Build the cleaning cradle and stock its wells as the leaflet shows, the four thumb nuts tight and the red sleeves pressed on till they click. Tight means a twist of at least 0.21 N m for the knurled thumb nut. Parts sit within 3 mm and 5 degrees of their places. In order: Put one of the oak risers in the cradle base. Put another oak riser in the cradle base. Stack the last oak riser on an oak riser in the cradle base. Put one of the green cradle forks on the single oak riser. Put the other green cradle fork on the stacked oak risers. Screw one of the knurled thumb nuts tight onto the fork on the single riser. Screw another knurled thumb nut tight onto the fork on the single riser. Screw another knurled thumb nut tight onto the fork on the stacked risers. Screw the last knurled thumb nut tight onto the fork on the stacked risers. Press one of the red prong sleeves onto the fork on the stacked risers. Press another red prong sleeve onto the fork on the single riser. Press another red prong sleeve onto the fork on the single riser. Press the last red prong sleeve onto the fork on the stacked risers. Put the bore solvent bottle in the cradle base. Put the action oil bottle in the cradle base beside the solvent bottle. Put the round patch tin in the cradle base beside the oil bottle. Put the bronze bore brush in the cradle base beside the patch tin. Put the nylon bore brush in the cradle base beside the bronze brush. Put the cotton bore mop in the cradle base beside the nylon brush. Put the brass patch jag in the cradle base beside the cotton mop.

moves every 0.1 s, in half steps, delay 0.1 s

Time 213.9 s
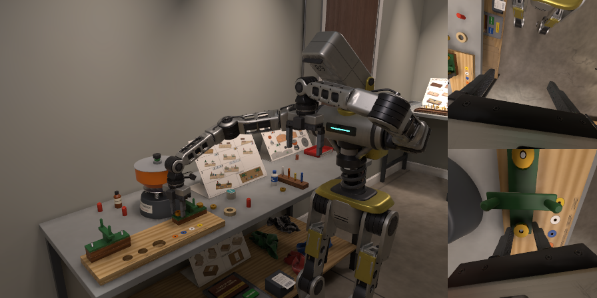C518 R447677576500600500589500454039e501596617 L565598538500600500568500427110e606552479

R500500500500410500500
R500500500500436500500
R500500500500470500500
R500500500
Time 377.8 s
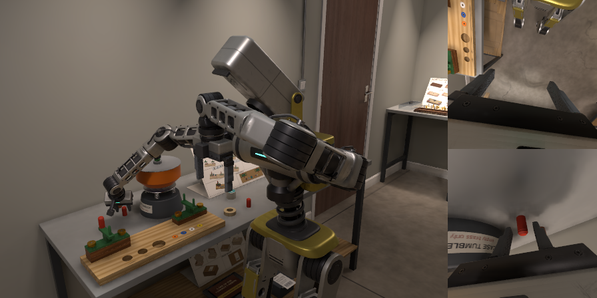C518 R381686607494581559401500490043e440597586 L490598473500600500567500426110e531552414

R499512510
R499506504
hold
hold
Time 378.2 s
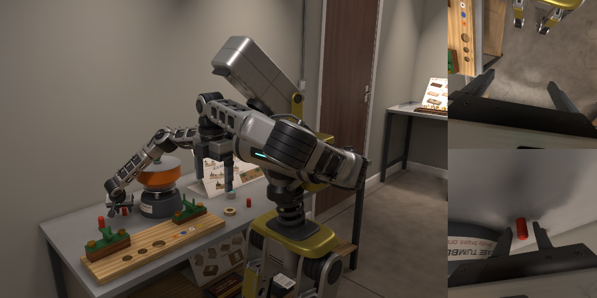C518 R381688609494580559401500490043e440598585 L490598473500600500567500426110e531552414

R500500500500500500460
R500500500500500500460
R500500500500500500474
hold
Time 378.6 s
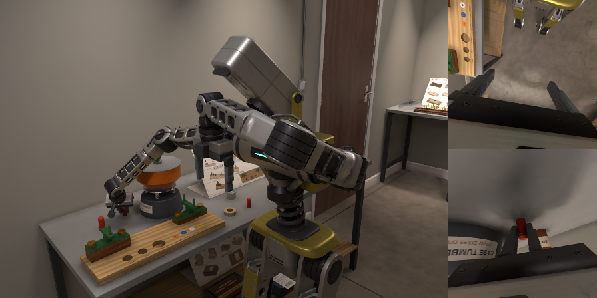C518 R381688609494580559401500490018e440598585 L490598473500600500567500426110e531552414

hold
hold
R500480500
R502456498
R506432483
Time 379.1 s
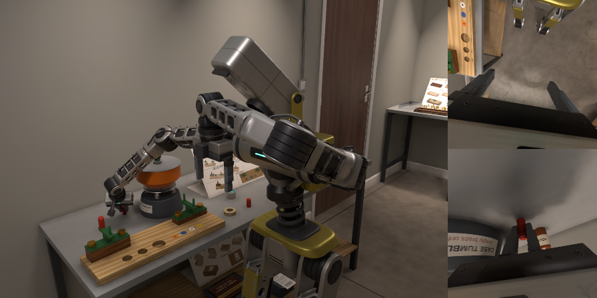C518 R381684609494580559401500490017e441596588 L490598473500600500567500426110e531552414

R511418462500498500500
R516418441
R522426426500498498500
R524438414500496498500
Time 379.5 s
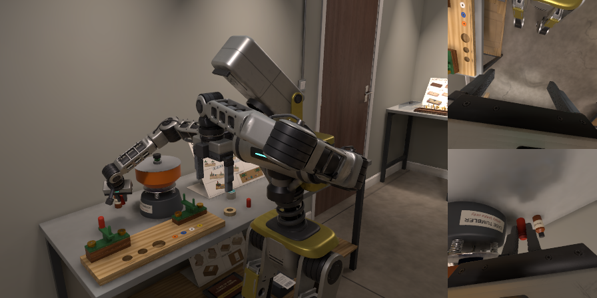C518 R384668599492581559401499488017e445590594 L491598473500600500567500426110e531552414

R525448408500496500500
R527456403502496500500
R529462401502496498500
R528466399500496498500
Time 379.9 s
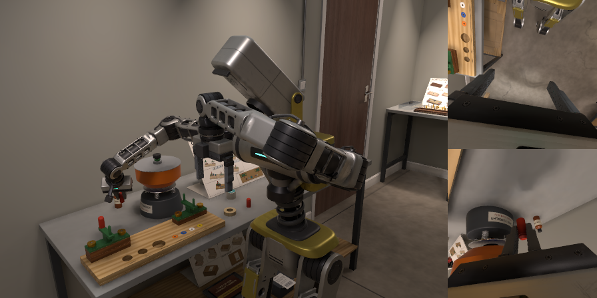C518 R390657579490581558401499485017e445589594 L491598473500600500567500426110e531552414

R528466399500496500500
R527468407500496500500e470500462
R525472416500496498500e472494461
R519478431e477496465
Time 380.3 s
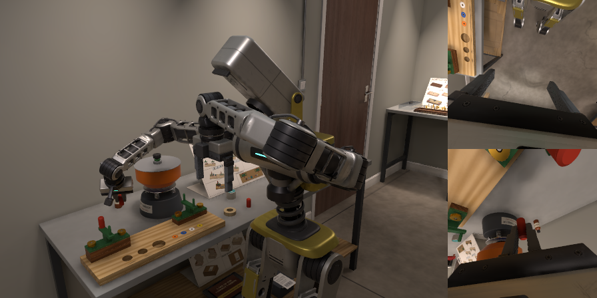C518 R396650558489581558402499481017e440589587 L490598473500600500567500426110e531552414

R515482447500498500500e481504468
R511488462e487500478
R507492477e492500485
R503496490
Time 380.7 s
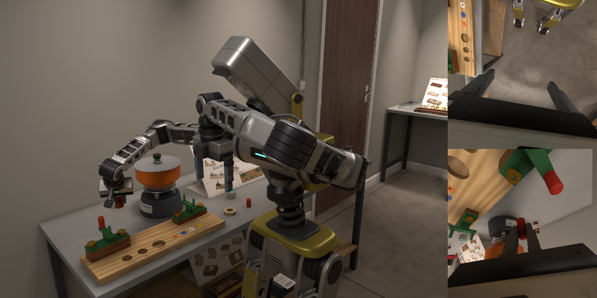C518 R399646547488581558402500480017e436589581 L490598473500600500567500426110e531552414

hold
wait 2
R500500500
B498500500
B489500500
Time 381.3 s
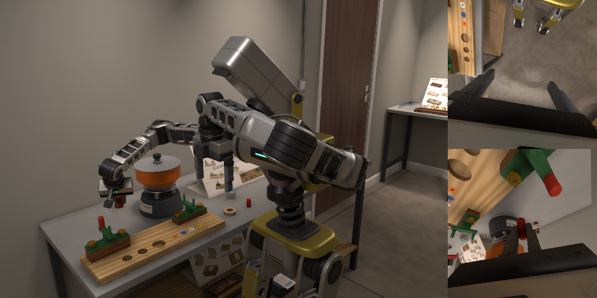C518 R400646547488581558402500480017e435589580 L490598473500600500567500426110e531552414

B477500500
B464500500
B454500500
B446500500
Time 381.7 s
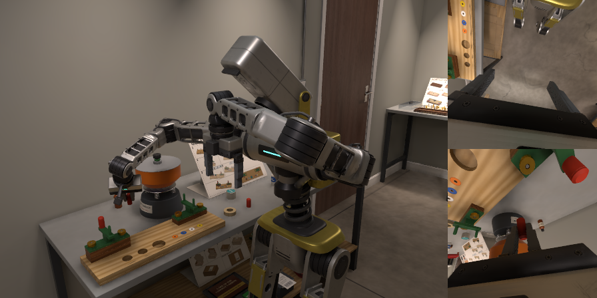C518 R410646556488581558402500480017e446589589 L501598483500600500567500426110e541552423

B440500500
B437500500
B437500500
B439500500
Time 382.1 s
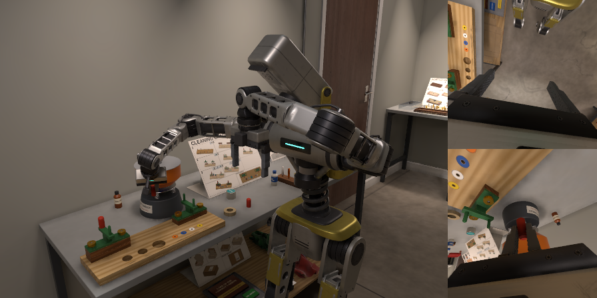C518 R428646572488581558402500480017e461589603 L519598499500600500567500426110e556552437

B443500501
B450500501
B459500500
B470500500
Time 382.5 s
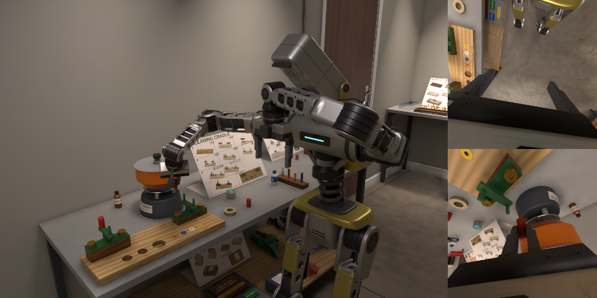C518 R448646589488581558402500480017e483589622 L539598516500600500567500426110e578552457

B482500500
hold
hold
hold
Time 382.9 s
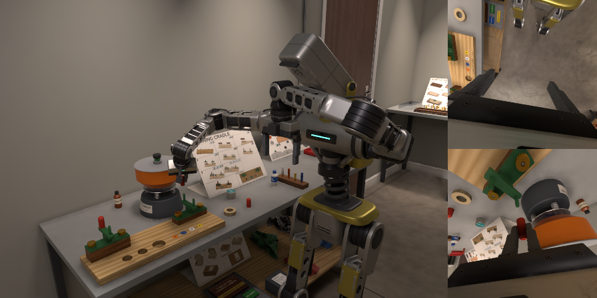C518 R451646593488581558402500480017e487589626 L542598519500600500567500426110e582552460

hold
hold
hold
hold
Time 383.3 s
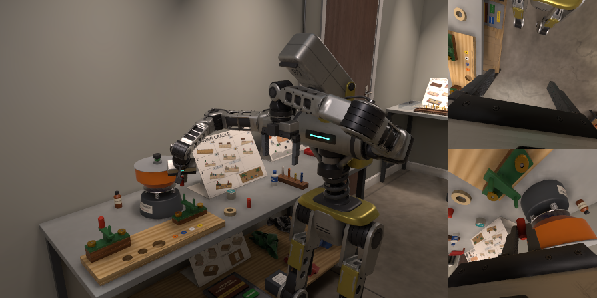C518 R451646592488581558402500480017e486589625 L541598519500600500567500426110e582552459

R505512503
R509522509
R507522507
R502518502500498500500
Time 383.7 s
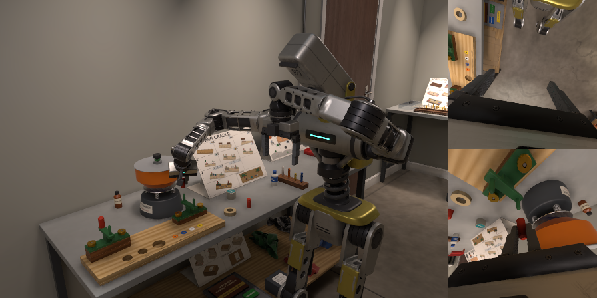C518 R452649593488581558402500480017e487590626 L542598519500600500567500426110e582552460

hold
hold
hold
R500512498
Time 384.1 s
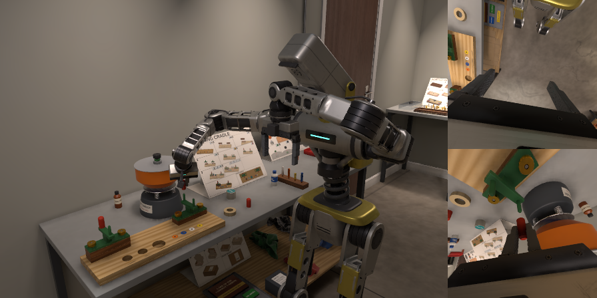C518 R452651593488581558402500479017e487590626 L542598519500600500567500426110e582552460

R500524498
R500526500
R500520500
R500514500
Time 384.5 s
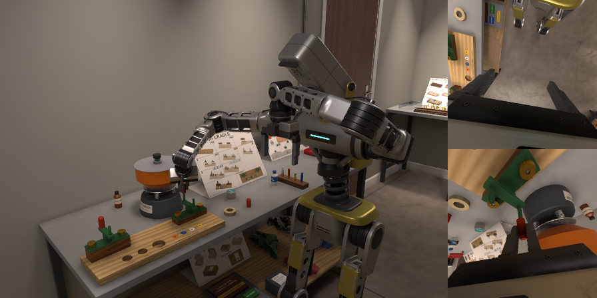C518 R452655593488581558402500479017e486591625 L541598519500600500567500426110e582552460

R500510500
R500506500
hold
hold
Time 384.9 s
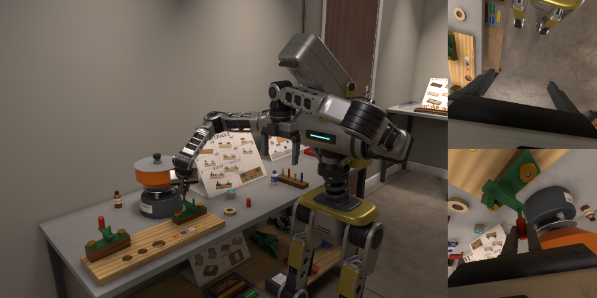C518 R452657593487580558402500479019e486592625 L542598519500600500567500426110e582552460

hold
R502512500
R502524500
R500528500
R500526500
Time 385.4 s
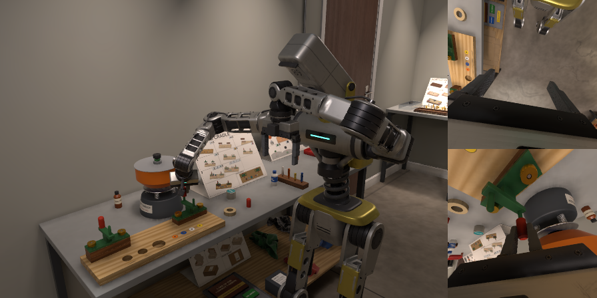C518 R452660593487580558402500479020e486593624 L542598519500600500567500426110e582552460

R500520500
R500512498
hold
R502502500
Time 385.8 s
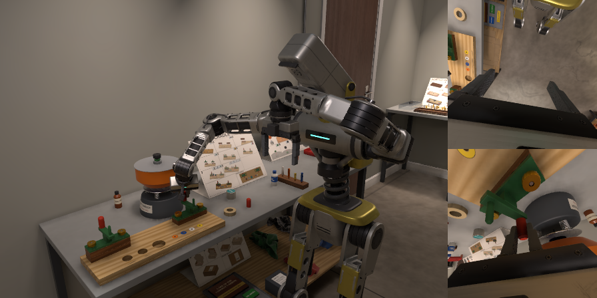C518 R452664593488581558402500479020e486594623 L542598519500600500567500426110e582552460

hold
hold
R500500500500500498513
hold
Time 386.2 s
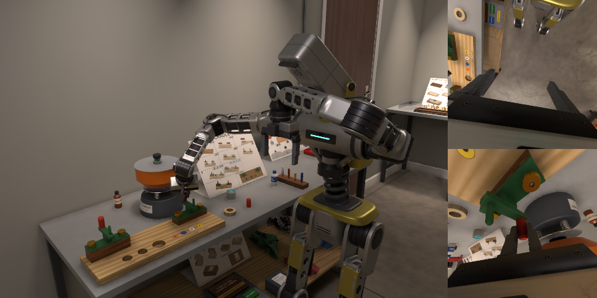C518 R452664593487580558402500479020e486594623 L541598519500600500567500426110e582552460

hold
hold
R500500500498502500500
R500500500494500499500
R500502500488500498500
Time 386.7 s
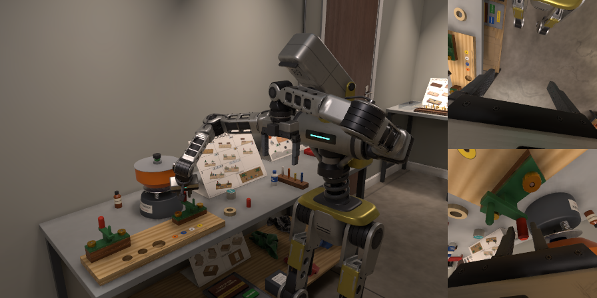C518 R452664593488581558402500480033e486594623 L542598519500600500567500426110e582552460

R500502500481500497500
R500504498475500495500
R500504498469500494500
R502504498467500493500
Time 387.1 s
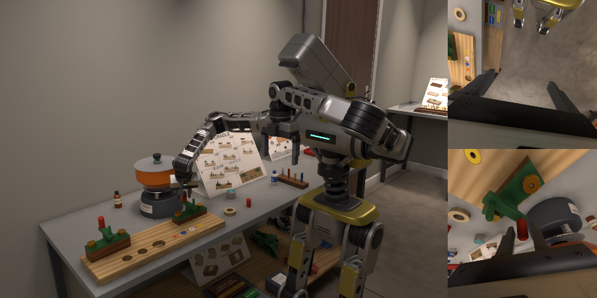C518 R452665593491590543402500479033e490592631 L542598519500600500567500426110e582552460

R502504500467500493500
R500504498469500494500
R500502498471500496500
R500500498471500496500
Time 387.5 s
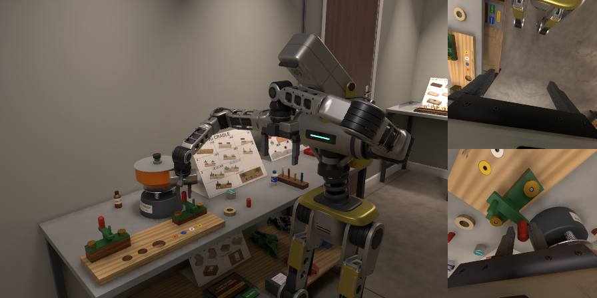C518 R452665593495597523402500479033e494590636 L542598519500600500567500426110e582552460

R500500498475500495500
R500500498481502495500
R500502498485500496500
R500500500490500497500
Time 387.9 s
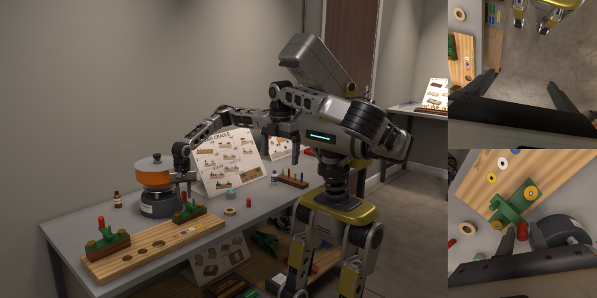C518 R452665592499600505402500480033e497588641 L542598519500600500567500426110e582552459

R500500502494500499500
R500500500
hold
R500500500500500500467
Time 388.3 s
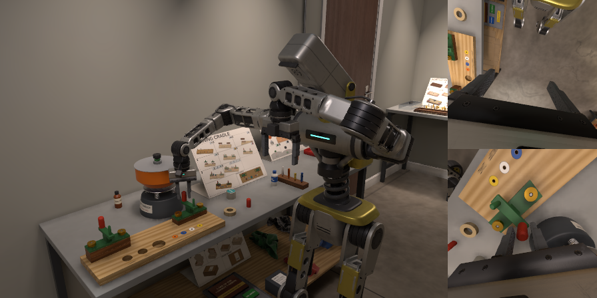C518 R452666592500600500402500479033e499588642 L542598519500600500567500426110e582552460

hold
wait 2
R500502500
R500508500
R502516500
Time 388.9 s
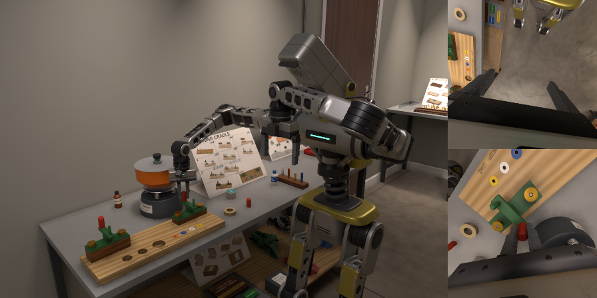C518 R452666592500600500402500479020e499588642 L542598519500600500567500426110e582552460

R502522500
R502528500
hold
hold
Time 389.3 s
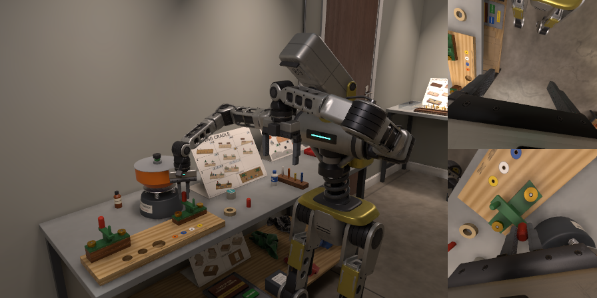C518 R452666592499600499402499480020e498588642 L542598519500600500567500426110e582552460

R500518500
R502508500
R502502500
R500496500
R500494500
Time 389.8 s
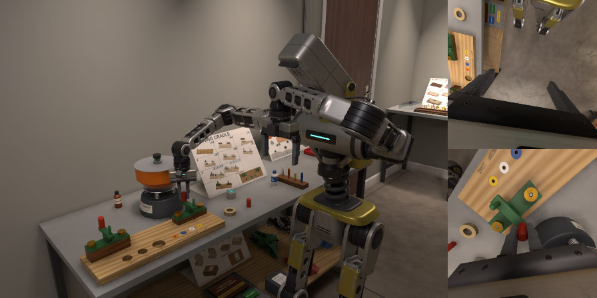C518 R452666592499600499402499480020e499588643 L541598519500600500567500426110e582552460

hold
hold
R500494500502500498513
hold
R502498500
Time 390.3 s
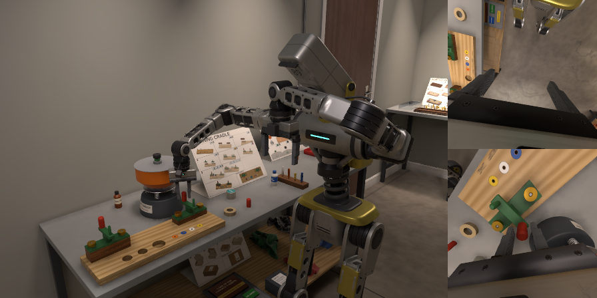C518 R452665592500600500402500480033e499588643 L542598519500600500567500426110e582552460

R502502500500500500500
R500492500
R500472500
R500452500
R500436500
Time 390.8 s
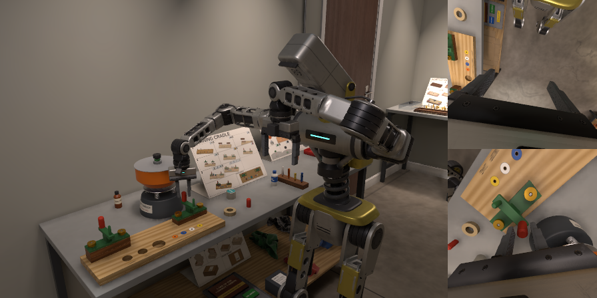C518 R452662592500600500402500480033e499587643 L541598519500600500567500426110e582552460

R500434500500500500510
R500442500
R502456500
R500470500
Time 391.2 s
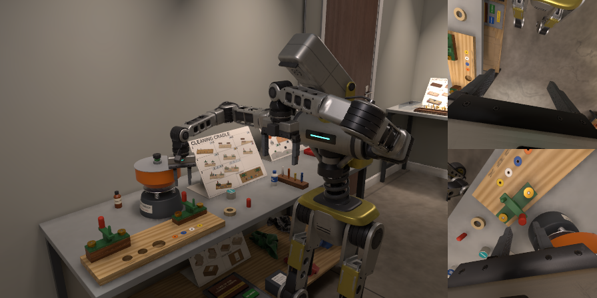C518 R452649592500600500402500480043e501586645 L542598519500600500567500426110e582552460

R500484500
R500494500
hold
hold
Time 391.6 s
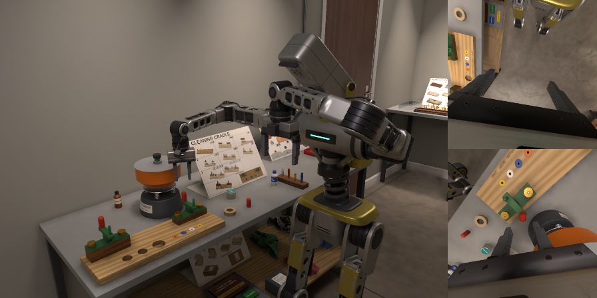C518 R452644592500600500402500480043e501585645 L542598519500600500567500426110e582552460

B499500500
B495500500
R500500500 B488500500
B481500500
B474500500
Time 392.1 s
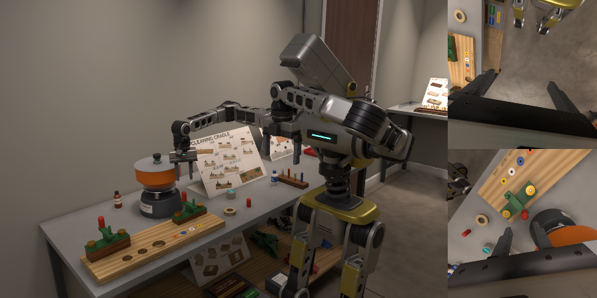C518 R454645594500600500402500480043e503585647 L544598521500600500567500426110e584552461

B468500499
B463500499
B457500500
B452500500
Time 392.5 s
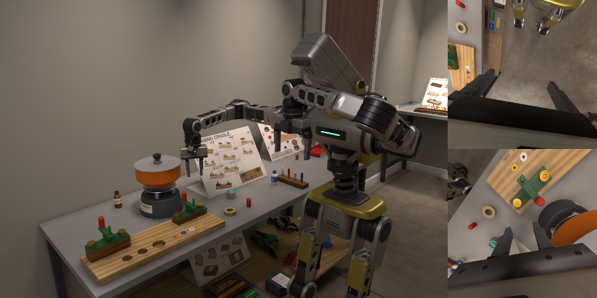C518 R465645604500600500402500480043e513585656 L555598531500600500567500426110e593552470

B447500499
B443500499
B440500500
B436500500
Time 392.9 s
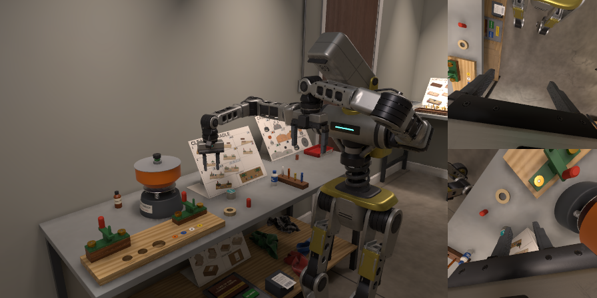C518 R483645621500600500402500480043e530585671 L572598547500600500567500426110e610552485

B433500499
B431500499
B430500499
B428500499
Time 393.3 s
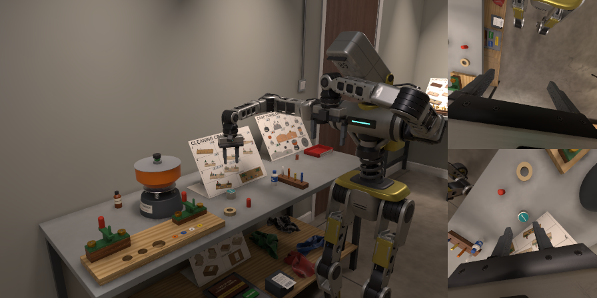C518 R508644643500600500402500480043e558585696 L597598570500600500567500425110e637552510

B428500499
B428500500
B429500500
B430500499
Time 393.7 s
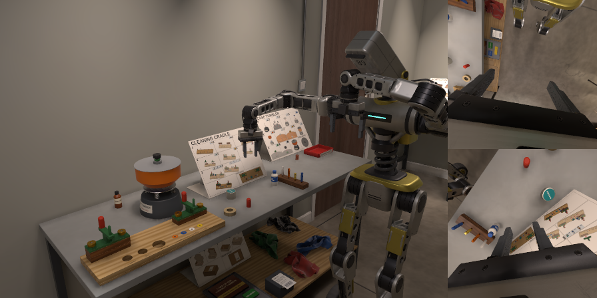C518 R532644665500600500402500480043e582585717 L621598591500600500567500425110e661552531

B431500499
B434500499
B437500499
B441500499
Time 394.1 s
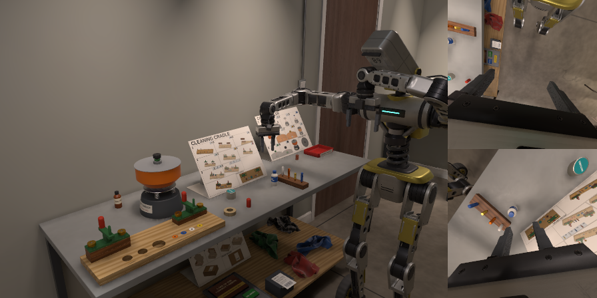C518 R552644682500600500402500481043e599585732 L641598608500600500566500425110e678552546

B445500500
B449500500
B454500500
B459500499
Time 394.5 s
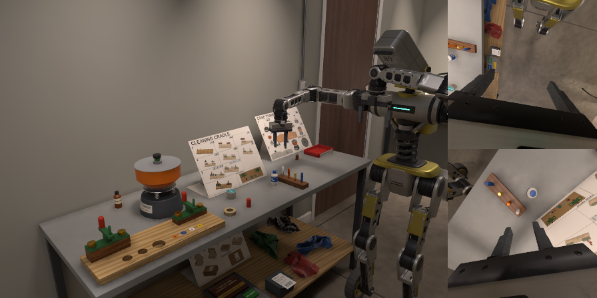C518 R570644698500600500402500481043e617585749 L658598624500600500566500425110e696552563

B465500499
B471500500
B477500500
B483500500
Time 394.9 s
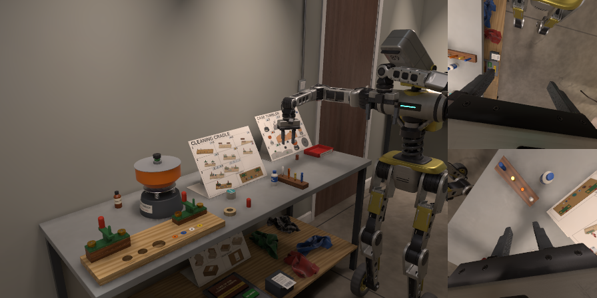C518 R581644708500600500402500481043e629585760 L669598634500600500566500425110e708552573

B489500500
hold
hold
hold
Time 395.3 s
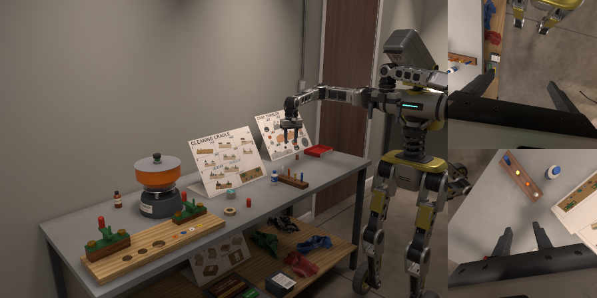C518 R583644711500600500402500481043e633585763 L672598636500600500566500425110e711552576

R488508514503494504500
R476516534507488507500
R463526552512482512500
R451534565514478516500
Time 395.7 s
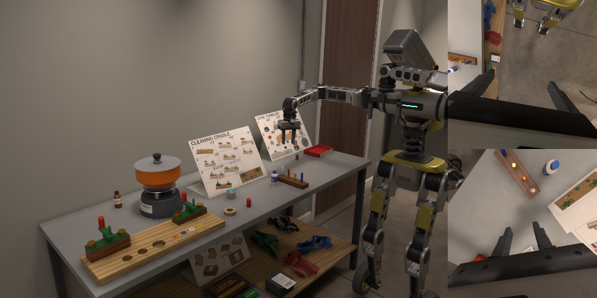C518 R578648717494600504404496473043e634585764 L672598636500600500566500425110e711552576

R446536574518474516500
R442538577520474515500
R442538577520474515500
R442538577520472515500
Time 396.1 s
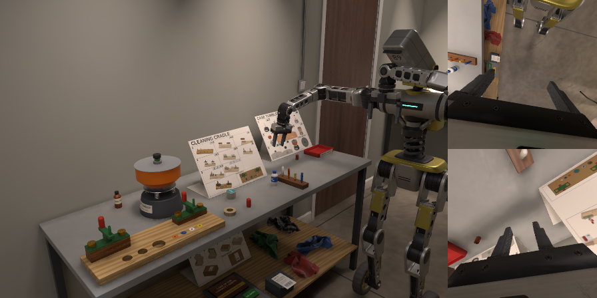C518 R567655731483597515411491456043e634585764 L672598636500600500566500425110e711552576

R442538577522472515500
R442536577524474515500
R440536577526474513500
R442536577526476513500
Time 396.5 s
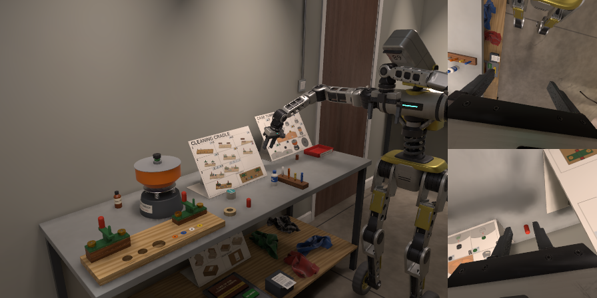C518 R555663748469591526423491437043e633586763 L672598636500600500566500425110e712552576

R447536570524478511500
R454534561521480509500
R464534547517484508500
R472534532513490506500
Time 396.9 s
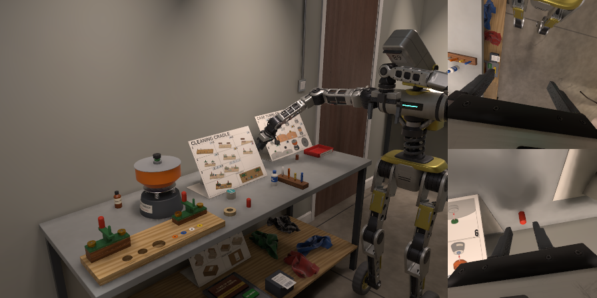C518 R543672764457583536435499424043e628591758 L672598636500600500566500425110e712552576

R484530516
R495522507502498502500
R498512502
hold
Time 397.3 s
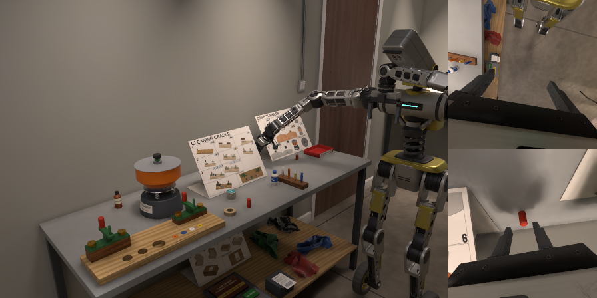C518 R541677766454581537437500422043e627594755 L672598636500600500566500425110e711552576

hold
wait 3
R502500502
hold
hold
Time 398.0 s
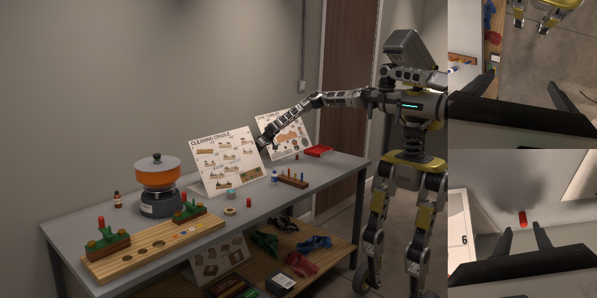C518 R541677767454581537437500422043e626594755 L672598636500600500566500425110e711552576

hold
R489512508
R480524515
R474534518e474530459
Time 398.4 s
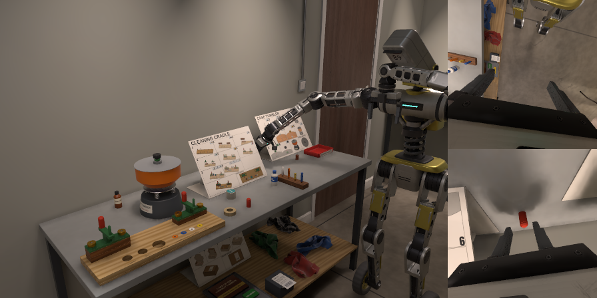C518 R539679768454581537437500422043e626595754 L672598636500600500566500425110e711552576

R474538520
R476530515
R486526514
R489518510
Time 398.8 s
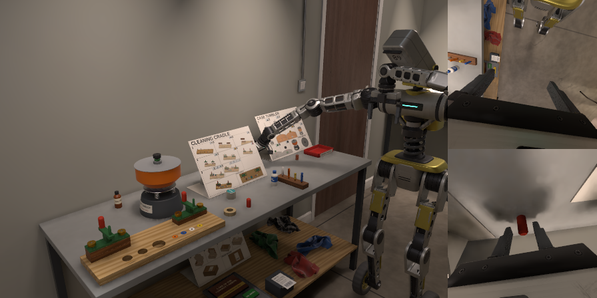C518 R534686771454581537437500422043e621603745 L672598636500600500566500425110e711552576

R493514505
R496508503
hold
hold
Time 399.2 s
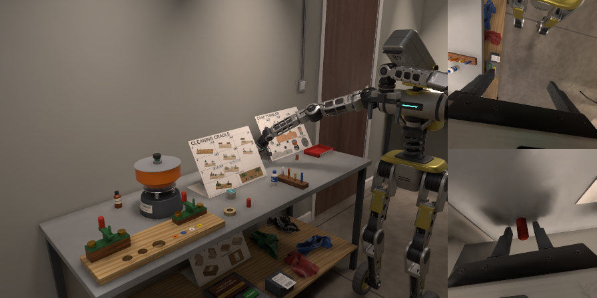C518 R533688773454581537437500422043e620609739 L672598636500600500566500425110e711552576

R500500500500500500460
R500500500500500500460
R500500500500500500474
hold
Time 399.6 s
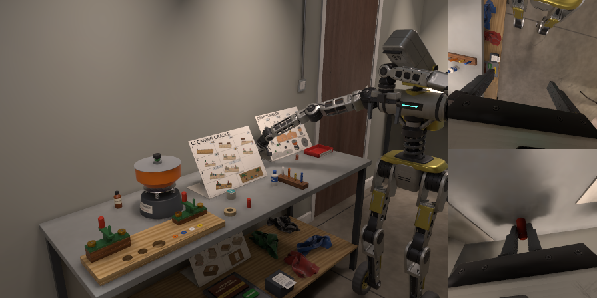C518 R533688772454581537437500422018e620609739 L672598636500600500566500425110e711552576

hold
hold
R500480498
R500458498
R503434495
